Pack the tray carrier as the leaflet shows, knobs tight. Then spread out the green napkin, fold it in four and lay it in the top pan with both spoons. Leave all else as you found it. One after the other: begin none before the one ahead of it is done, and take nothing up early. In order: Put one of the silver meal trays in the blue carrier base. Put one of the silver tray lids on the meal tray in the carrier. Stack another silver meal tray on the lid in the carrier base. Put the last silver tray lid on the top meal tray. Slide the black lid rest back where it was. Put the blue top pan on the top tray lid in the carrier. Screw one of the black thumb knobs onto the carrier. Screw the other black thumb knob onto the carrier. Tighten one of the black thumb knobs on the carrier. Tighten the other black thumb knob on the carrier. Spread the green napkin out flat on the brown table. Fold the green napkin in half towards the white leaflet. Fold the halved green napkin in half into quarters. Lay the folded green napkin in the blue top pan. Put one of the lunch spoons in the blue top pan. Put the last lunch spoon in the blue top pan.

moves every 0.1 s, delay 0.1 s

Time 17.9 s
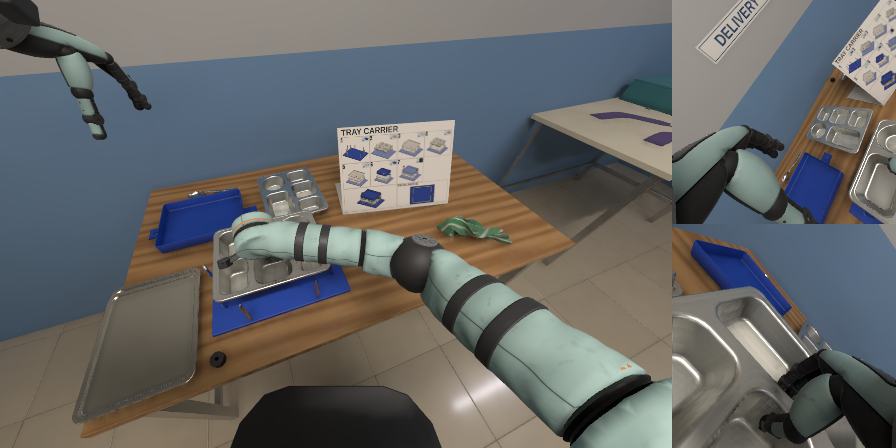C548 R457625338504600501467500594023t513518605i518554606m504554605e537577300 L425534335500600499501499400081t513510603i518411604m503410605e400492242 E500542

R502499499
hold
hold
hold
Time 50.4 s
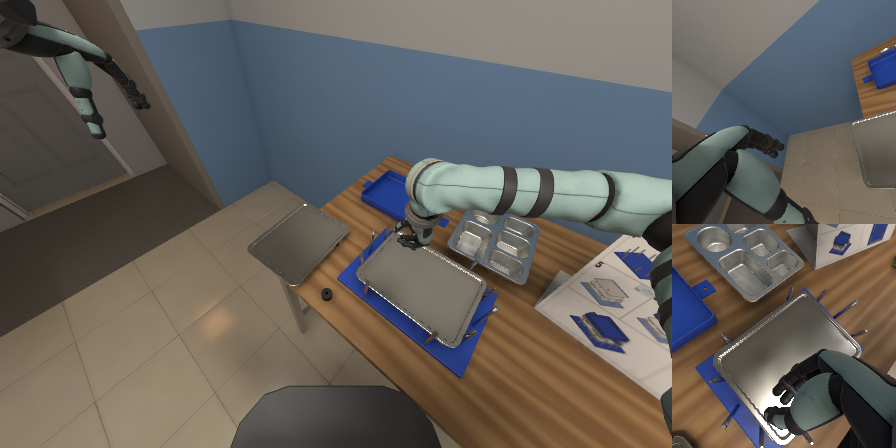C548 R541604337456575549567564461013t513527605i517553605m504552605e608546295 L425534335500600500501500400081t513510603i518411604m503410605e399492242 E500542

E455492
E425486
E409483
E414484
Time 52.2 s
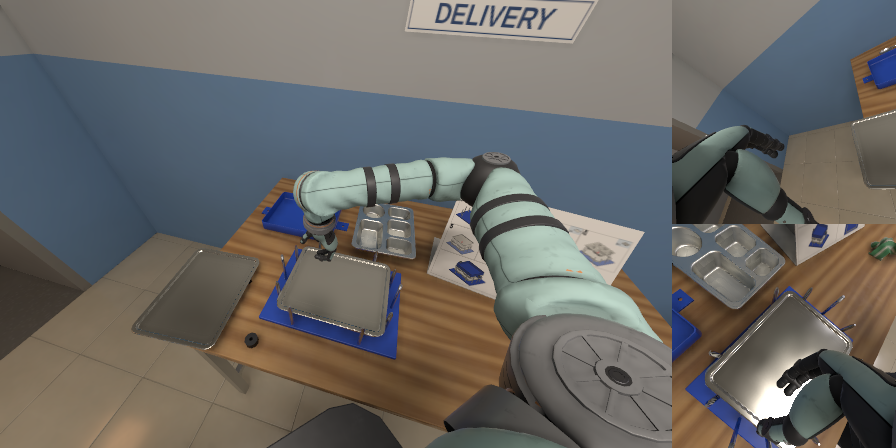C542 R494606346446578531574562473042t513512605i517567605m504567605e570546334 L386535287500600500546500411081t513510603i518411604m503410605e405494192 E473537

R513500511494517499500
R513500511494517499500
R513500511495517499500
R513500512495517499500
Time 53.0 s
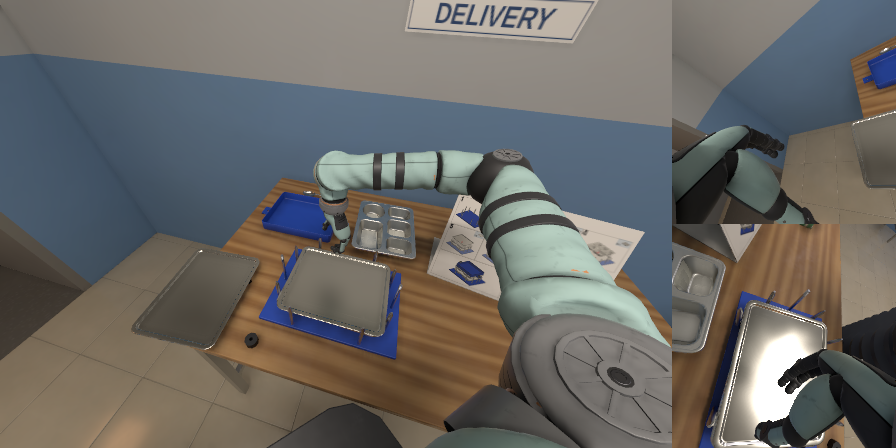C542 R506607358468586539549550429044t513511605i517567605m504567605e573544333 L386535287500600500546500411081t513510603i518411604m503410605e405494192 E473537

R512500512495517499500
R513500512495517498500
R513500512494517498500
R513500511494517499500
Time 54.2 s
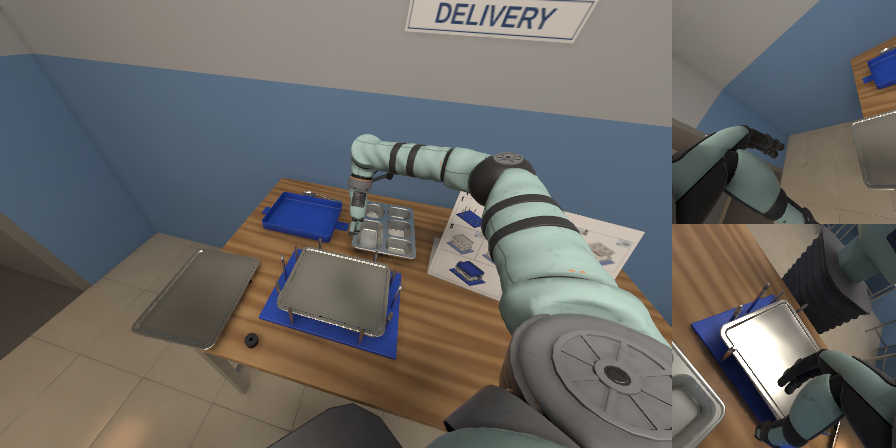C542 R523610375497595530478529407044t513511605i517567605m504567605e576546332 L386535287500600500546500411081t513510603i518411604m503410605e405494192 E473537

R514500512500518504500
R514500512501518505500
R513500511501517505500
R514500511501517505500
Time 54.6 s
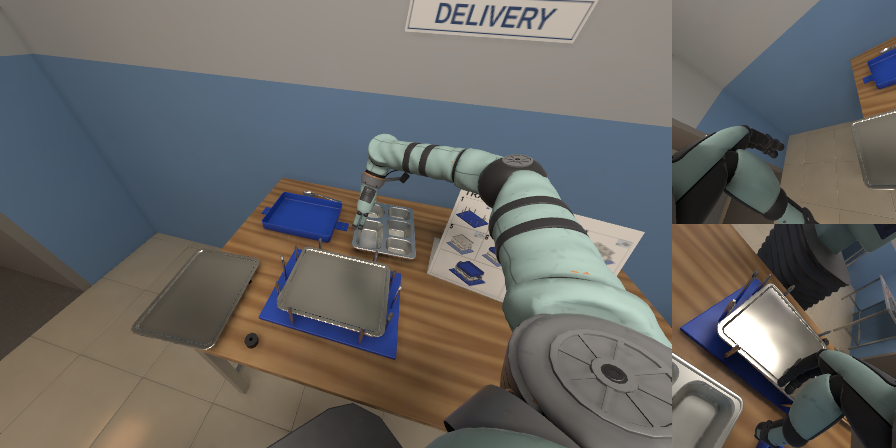C542 R529610381499595530452526416044t513511605i517567605m504567605e580547331 L386536287500600500546500411081t513510603i518411604m503410605e405494192 E473537

R514500511502517505500
R513500511502518505500
R513500511502518505500
R513500511502517505500
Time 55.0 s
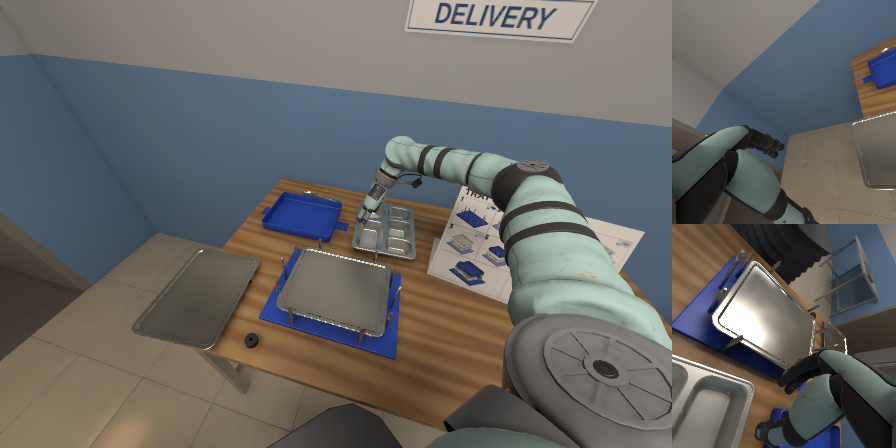C542 R535611386501595532429523433044t513511605i517567605m504567605e586548329 L386535287500600500546500411081t513510603i518411604m503410605e405494192 E473537

R513500511502517505500
R514500511502517505500
R513500511502517505500
R513500512502517505500
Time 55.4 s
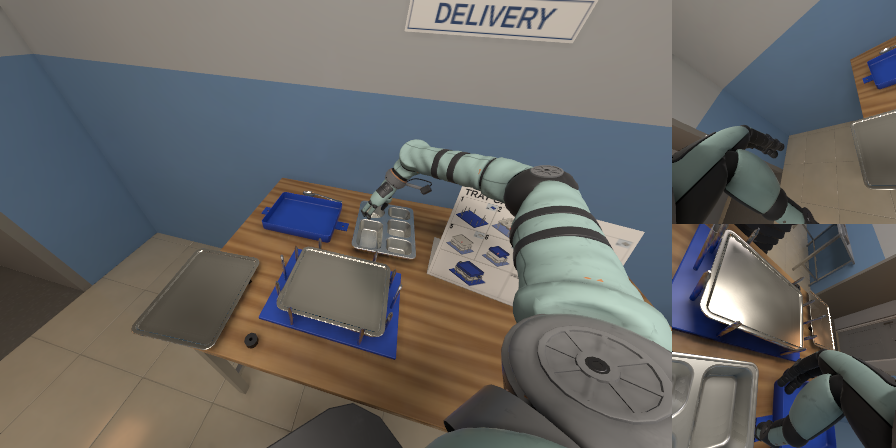C542 R541612392502594534413518455044t513511605i517567605m504567605e590548327 L386536287500600500546500411081t513510603i518411604m503410605e405494192 E473537

R513500511502518505500
R513500511502518505500
R514500511502517505500
R513500511502517505500
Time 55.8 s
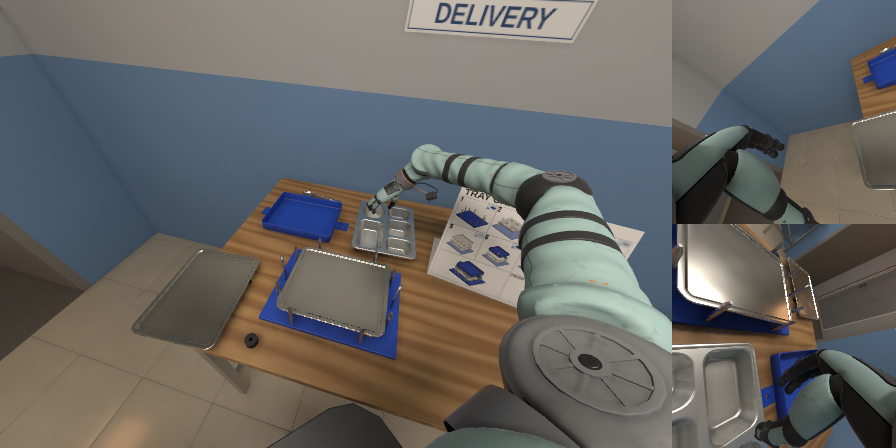C542 R547613398504594535403512480044t513511605i517567605m504567605e594549324 L386535287500600500546500411081t513510603i518411604m503410605e405494192 E473537

R513500511502517505500
R513500511503517505500
R512502511502517505500
R510512509502515504500
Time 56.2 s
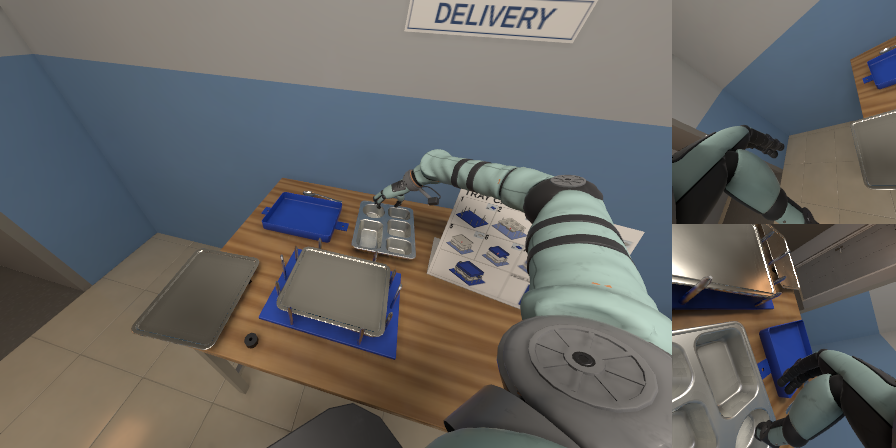C542 R553614403506593536400504507044t513511605i517567605m504567605e597550323 L386535287500600500546500411081t513510603i518411604m503410605e405494192 E473537

R508525506502511503500e500521500
R504532503501506502500
R502534501
R501526499
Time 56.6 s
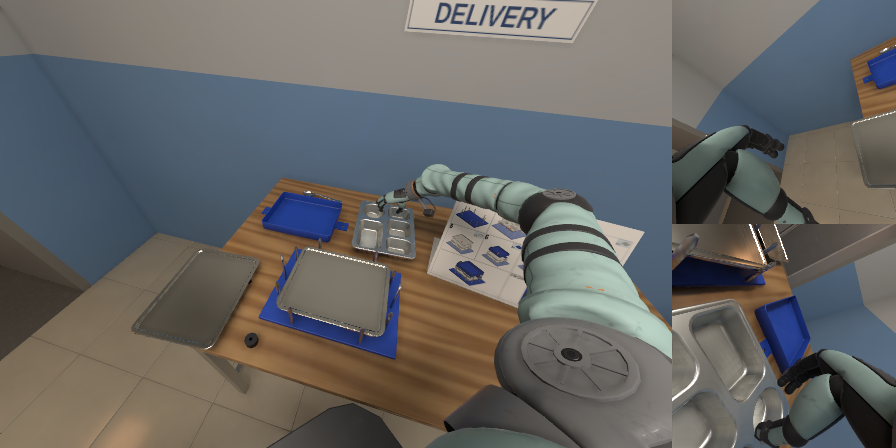C542 R556625406508593536402500521044t513511605i517567605m504567605e595560323 L386535287500600500546500411081t513510603i518411604m503410605e405494192 E473537

R500516498
R499507498
hold
hold
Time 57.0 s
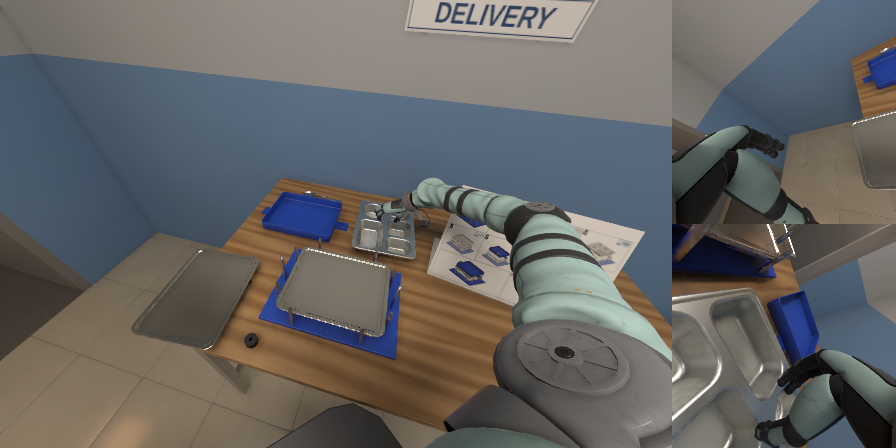C542 R556633406508593537402500521044t513511605i517567605m504567605e594563323 L386535287500600500546500411081t513510603i518411604m503410605e405494192 E473537

hold
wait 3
R499498499
hold
hold
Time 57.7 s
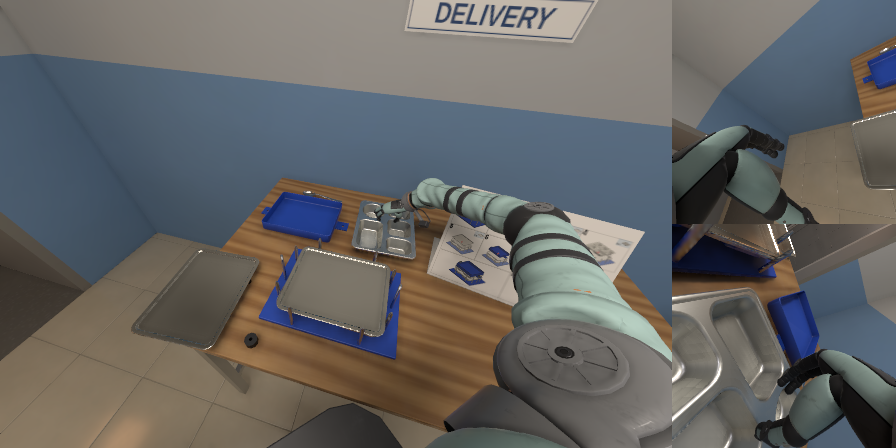C542 R555632406508593537402500521044t513511605i517567605m504567605e594563323 L386535287500600500546500411081t513510603i518411604m503410605e405494192 E473537

hold
R499503499
R499509499
R499514499
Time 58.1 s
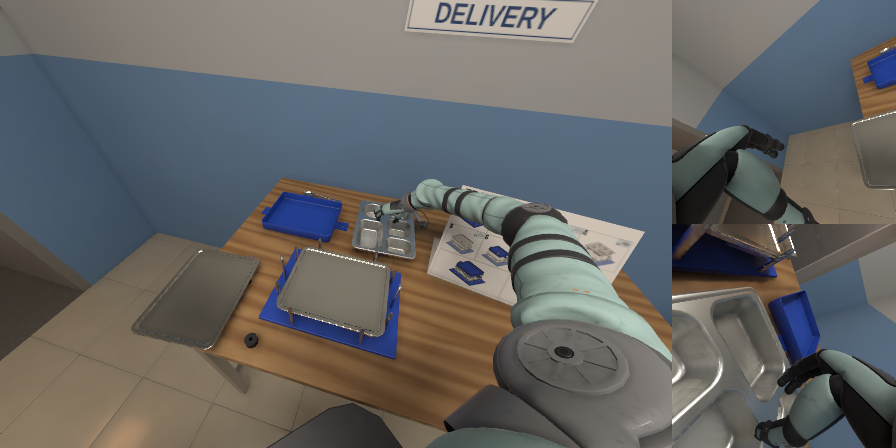C542 R555635406508593536402500521044t513511605i517567605m504567605e593565323 L386535287500600500546500411081t513510603i518411604m503410605e405494192 E473537

R499517499
R500517499e492520499
R499516498
R500513498
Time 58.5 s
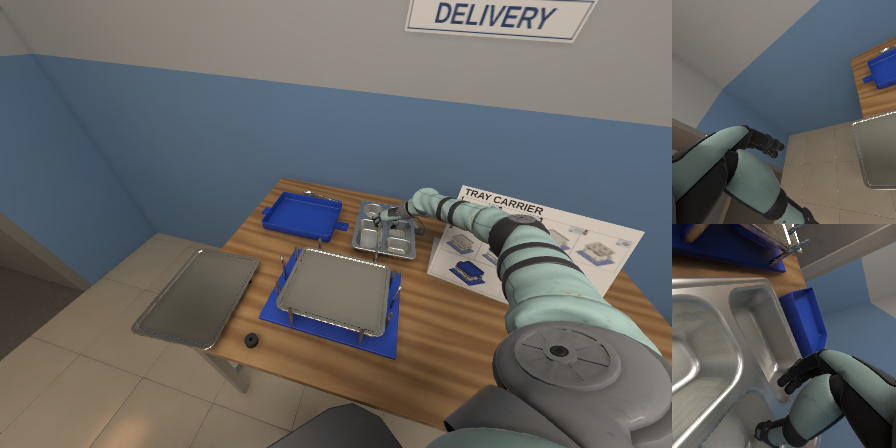C542 R555643406508593536402500521044t513511605i517567605m504567605e590572323 L386535287500600500546500411081t513510603i518411604m503410605e405494192 E473537

R500509499
R500504499
hold
R500499499
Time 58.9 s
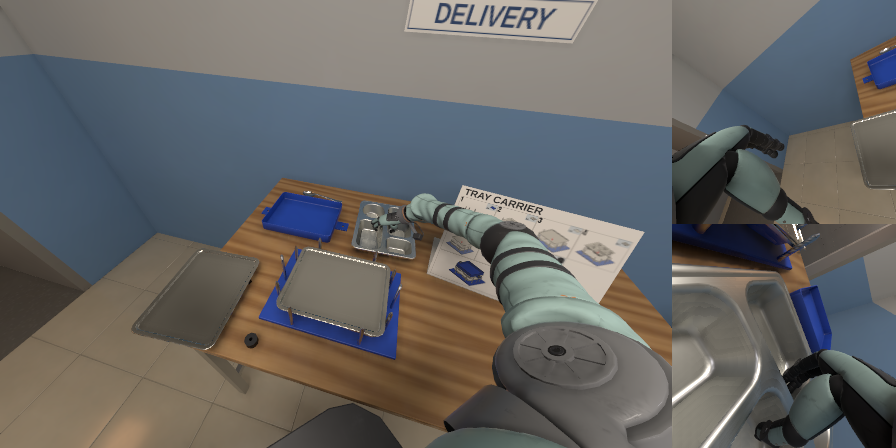C542 R555646406508593537402500521044t513511605i517567605m504567605e589575323 L386536287500600500546500411081t513510603i518411604m503410605e405494192 E473537

Rt500504500i500497500m500498500
Rt500507500i500495500m500495500
Ri500495500
Rt500505500i500495500m500495500
Rt500505500i500495500m500495500
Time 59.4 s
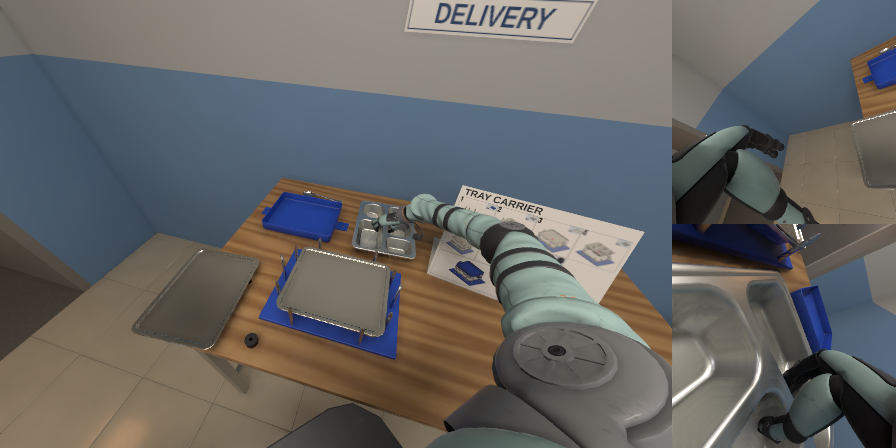C542 R555646406508593537402500521033t513517605i517562605m504563605e589575323 L386536287500600500546500411081t513510603i518411604m503410605e405494192 E473537

Rt500499500i500494500m500495500
Ri500494500m500495500
Ri500499499m500495500
Rm500495500
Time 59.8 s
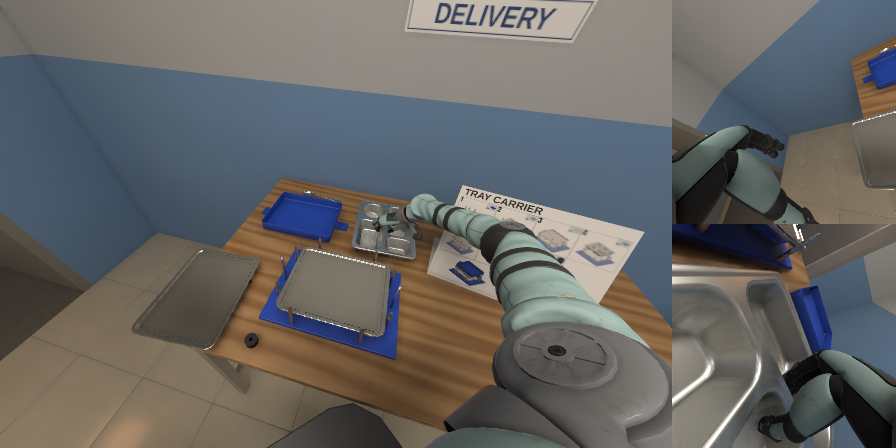C542 R555646406508593537402500521029t513516605i517558606m504557605e589575323 L386536287500600500546500411081t513510603i518411604m503410605e405494192 E473537

Ri500501500m500498500
Rt501515497i500491498m500497498
Rt502527492i500482495m500493497
Rt503531489i500480493m500490496
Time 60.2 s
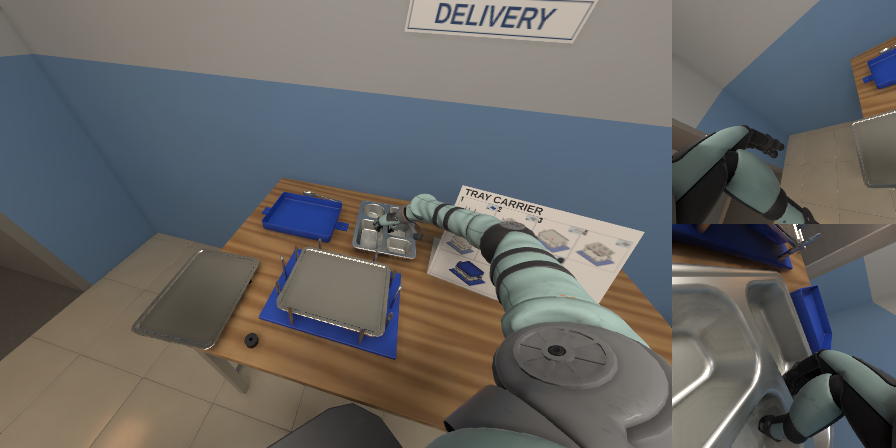C542 R555646407508593537402500521024t513519604i518556605m504555605e589575323 L386536287500600500546500411081t513510603i518411604m503410605e405494192 E473537

Rt502524493i499484495m500492497
Rt502525492i499483494m500492497
Rt503528490i499481493m500491496
Rt503523493i499484495m500492497
R500498498t503527491i498482494m500491497
R500493498t503530489i498480493m500490496
R500487499t503523493i500484495m500493497
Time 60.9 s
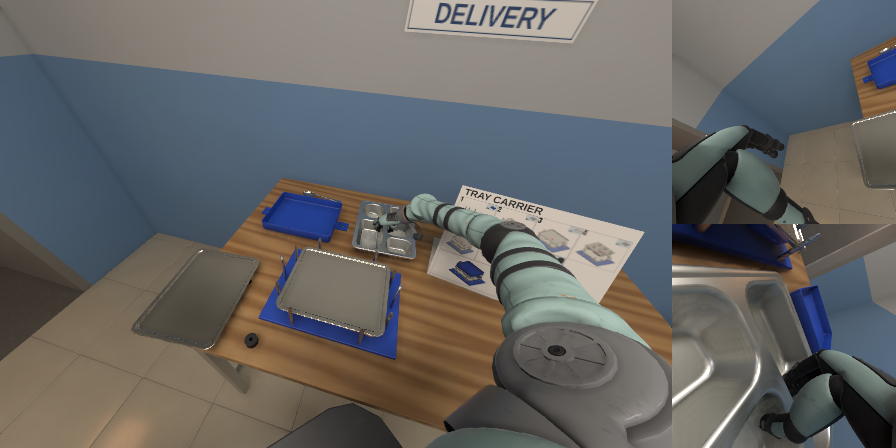C542 R555646406508593536402500521024t512519604i517556605m503555605e589574323 L386536287500600500546500411081t513510603i518411604m503410605e405494192 E473537

R500478499t503525492i501483494m500492497
R500470499t502528490i500481493
R500463498t502531487i499479491m501491496
R499459498t503533487i499478491m501490496
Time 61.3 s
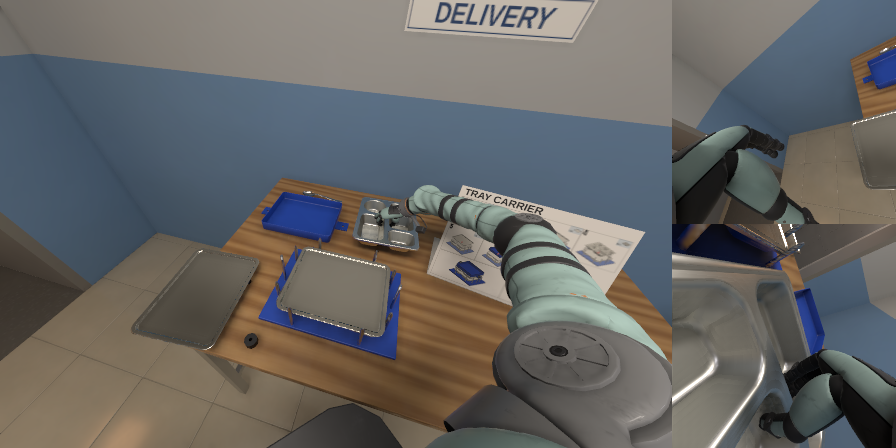C542 R555634406508593537402500521023t513519604i517556605m503555605e594566322 L386535287500600500546500411081t513510603i518411604m503410605e405494192 E473537

R499456499
R500453499e507473500
R500454498e506474499
R500460498e504481499
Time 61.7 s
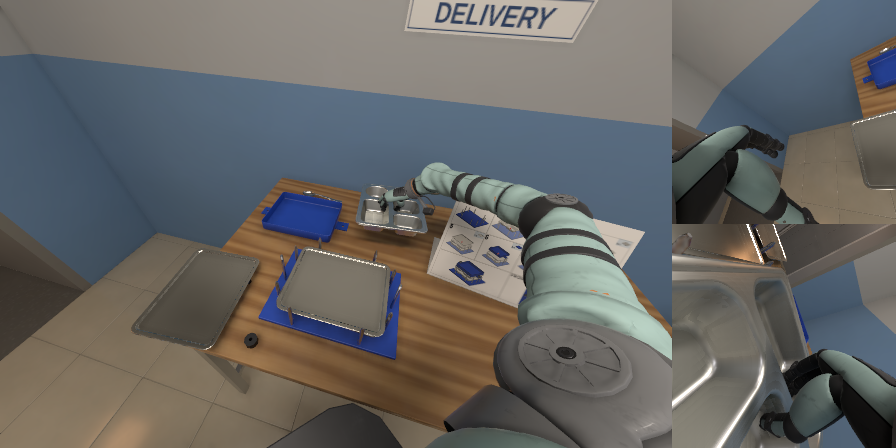C542 R555616406508593537402500521023t513519604i519555605m504555605e598555321 L386535287500600500546500411081t513510603i518411604m503410605e405494192 E473537

R500470499e501486500
R499482498e500494501
R499490498e500498500
Re499500501
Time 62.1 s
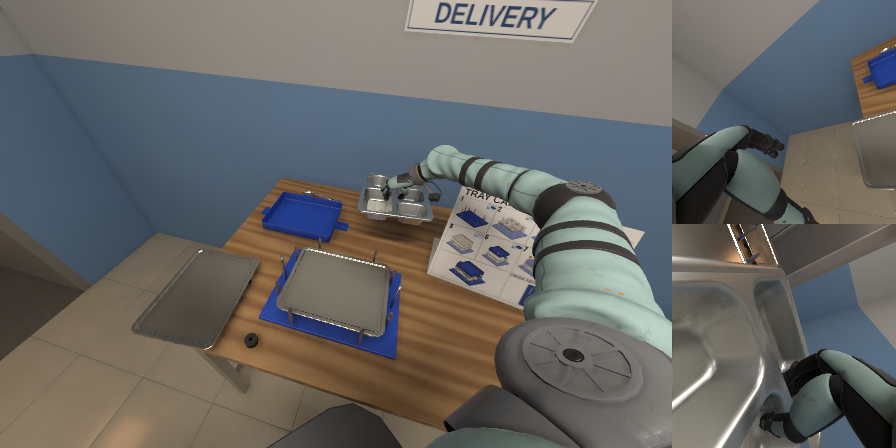C542 R555608406508593537402500521023t513519604i520555605m504555605e599551321 L386535287500600500546500411081t513510603i518411604m503410605e405494192 E473537

R500496499
hold
B500501500
B497509498
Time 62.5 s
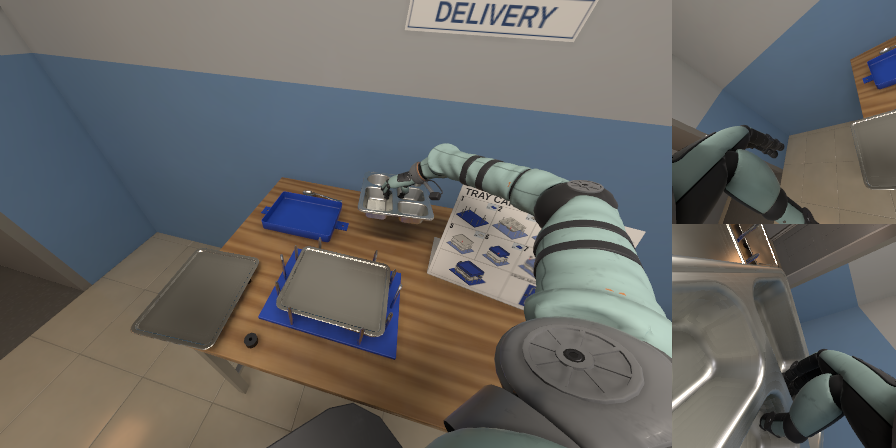C542 R555607406508593536402500521023t513519604i520555605m504555605e599550320 L386535287500600500546500411081t513510603i518411604m503410605e405494192 E473537

B493523494
B490533491
B489533492
B492523495
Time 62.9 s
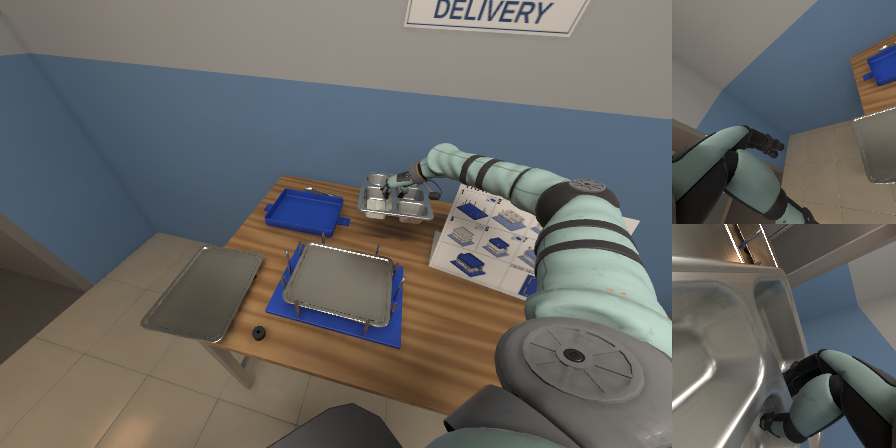C543 R554607405507593536402500521023t513519604i520555605m504555605e599550321 L385535286500600500546500411081t513510603i518411604m503410605e405494191 E473537

R502500500
hold
hold
hold
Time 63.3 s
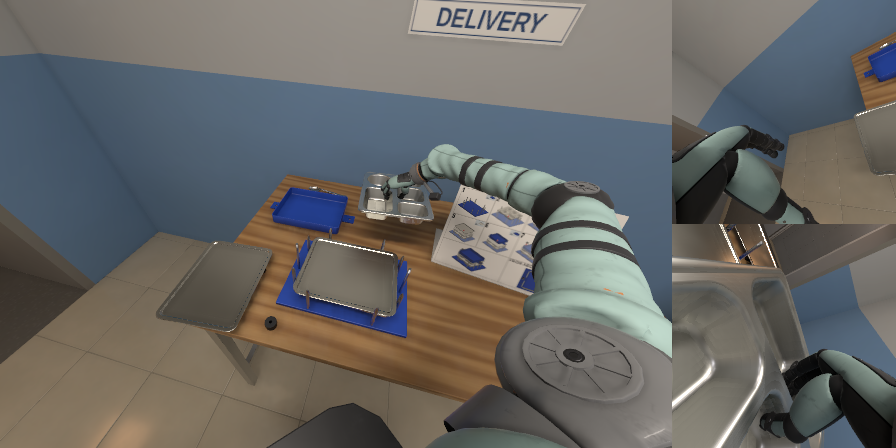C542 R555608406507593536402500521023t513519604i520555605m504555605e598551321 L387535288500600499546500411081t513510603i518411604m503410605e405493192 E473537

hold
Ri497477490
hold
hold
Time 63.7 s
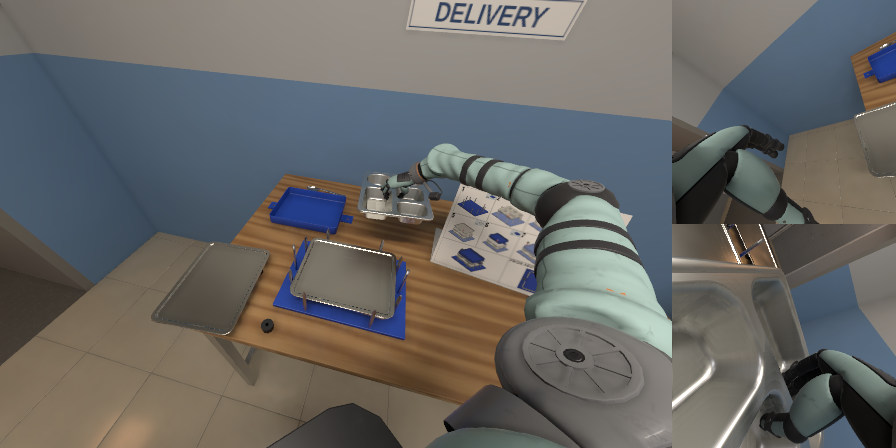C542 R555606406508593537402500521023t513519604i520555605m504555605e600550321 L386535287500600500546500411081t513510603i518411604m503410605e405494192 E473537

hold
hold
R499498497500502500500
R495496491501505499500
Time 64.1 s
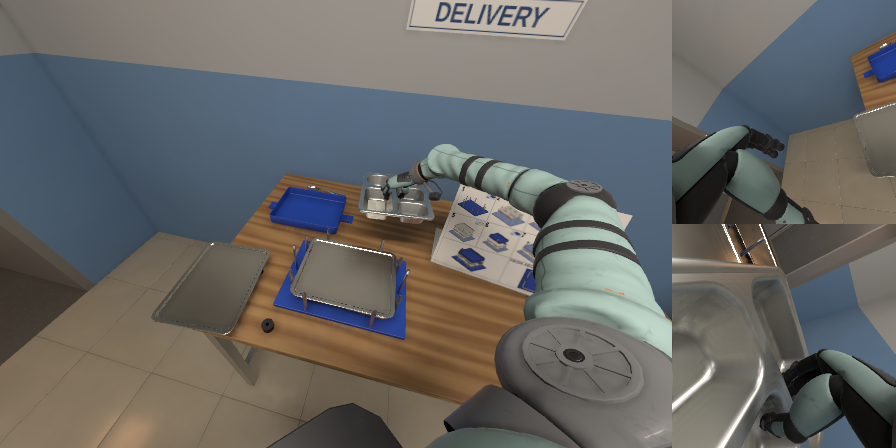C542 R555608406508593536402500522023t512519604i520555605m504555605e599550320 L386535287500600500546500411081t513510603i518411604m503410605e404494191 E473537

R491496486501509499500t505533486
R489496484501512500500
R488498483501514500500
R488499482501514499500
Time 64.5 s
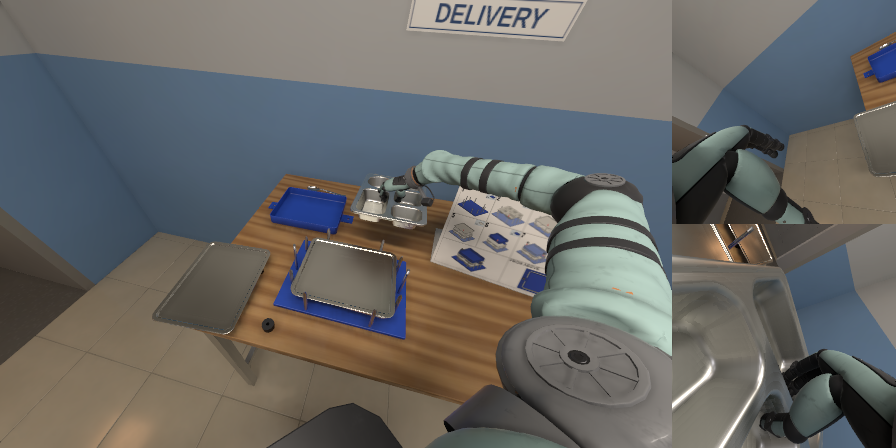C542 R551607400515592536408500538023t513519604i520555605m504555605e603544318 L386535287500600500546500411081t513510603i518411604m503410605e405494192 E473537

R487499482500514499500
R487498483500514500500
R487498482501514500500
R487498482501514500500
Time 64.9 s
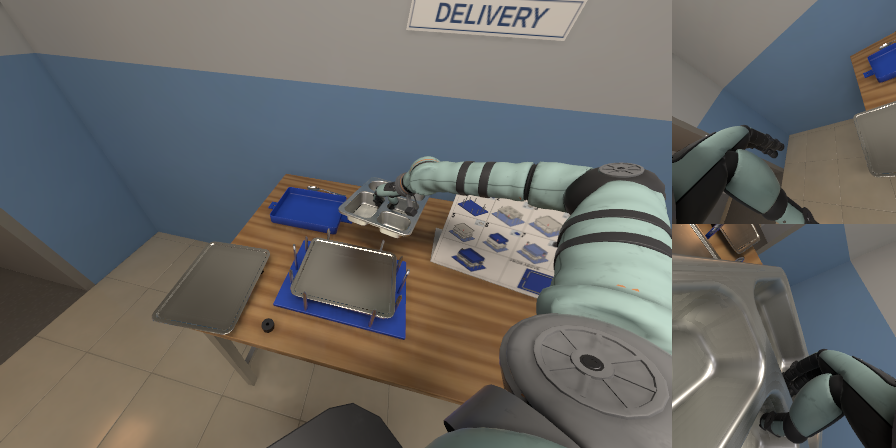C542 R546608393523592532418501557023t513519604i520555605m504555605e603541317 L386535287500600500546500411081t513510603i518411604m503410605e405494192 E473537

R488497483501515500500
R488498483501515499500
R487498483501514499500
R487498484501514500500
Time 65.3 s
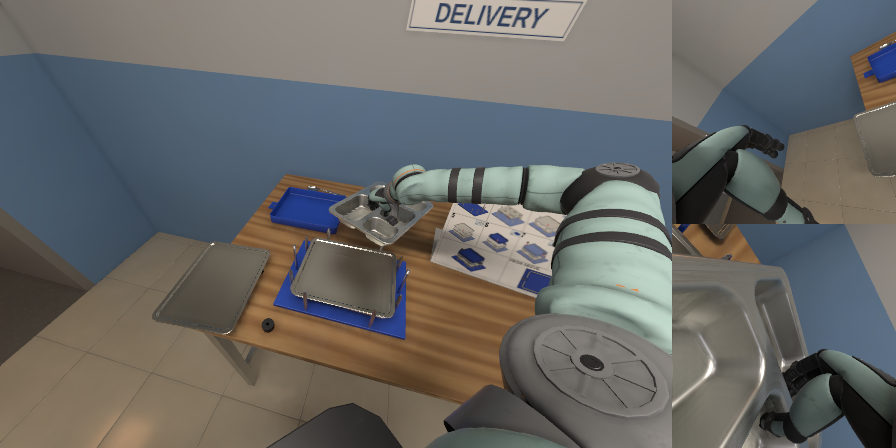C542 R541608385531591528432501573023t513519604i520555605m504555605e601542318 L386535287500600500546500411081t513510603i518411604m503410605e405494192 E473537

R487498484501515500500
R487498483501515500500
R488498483501514500500
R488498483500514499500e482501512
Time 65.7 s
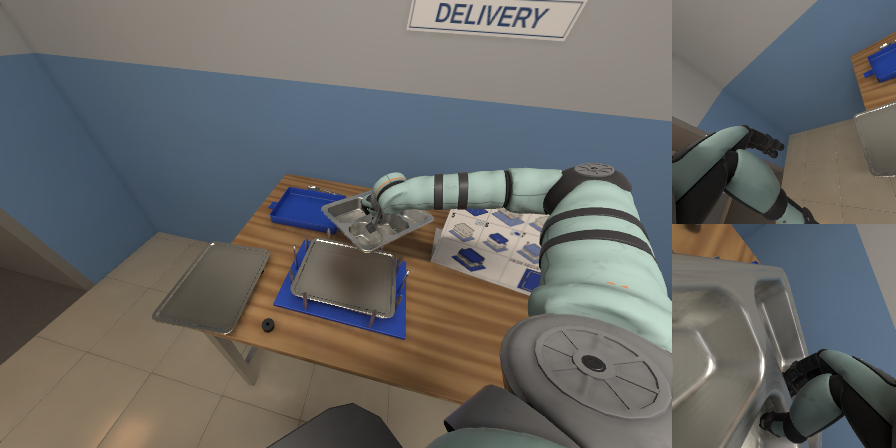C542 R536608379536591522450499587023t513519604i520555605m504555605e597544322 L386535287500600500546500411081t513510603i518411604m503410605e405494192 E473537

R488499483500514499500
R487499483501515499500t505533486i497476489m500491496
R488499483501515500500
R488498483501514500500
